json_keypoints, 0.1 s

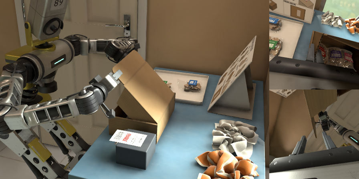R 471 -197 254, -4 100 0, -71 -3 -71, 52. L 506 101 138, 82 3 -57, 5 -100 2, 2. Base. Camera 930 -1189 717, -32 85 -42, 93 36 1
{"right": {"points": [475.5, -317.1, 254.5, 496.8, -196.3, 279.8, 445.6, -198.2, 228.8]}, "left": {"points": [407.2, 97.7, 206.7, 506.2, 90.2, 138.5, 505.1, 112.6, 138.1]}, "base": [0.0, 0.0, 0.000]}

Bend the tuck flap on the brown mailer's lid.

{"right": {"points": [470.7, -290.3, 253.6, 482.0, -169.8, 269.0, 450.5, -171.0, 237.7]}, "left": {"points": [410.5, 97.5, 204.6, 507.6, 91.5, 133.6, 506.6, 111.4, 133.3]}, "base": [-0.1, 0.0, 0.000]}
